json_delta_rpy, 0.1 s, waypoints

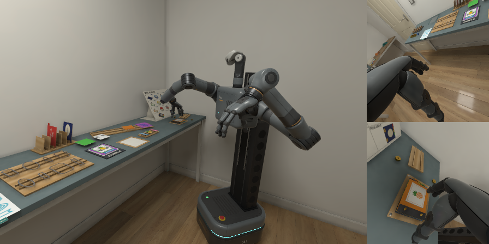R 310 -488 876, -2 8 -100, -88 -47 -2, 96, tips 17 -12 122, 29 104 124, 6 106 125, -13 40 67. L 386 468 1045, 0 0 -100, -100 0 0, 96, tips 17 13 122, 29 -106 123, 6 -107 125, -18 -107 121. Base. Camera 789 1027 1257, -33 -91 -27, -94 33 3

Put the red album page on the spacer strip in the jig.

{"right": {"position": {"x": 17.7, "y": -19.0, "z": 30.8}, "rotation": {"roll": -2.5, "pitch": -1.0, "yaw": -3.8}, "grip": 0.78, "thumb": {"thumb_x": 0.1, "thumb_y": 14.1, "thumb_z": 2.0}, "index": {"index_x": -1.2, "index_y": -13.0, "index_z": 1.1}, "middle": {"middle_x": 0.0, "middle_y": -15.3, "middle_z": -0.1}, "ring": {"ring_x": 0.0, "ring_y": 0.0, "ring_z": 0.1}}, "left": {"position": {"x": 0.2, "y": -0.1, "z": -0.1}}, "base": {"forward": -0.2, "left": 0.0, "turn_left": 0.0}}
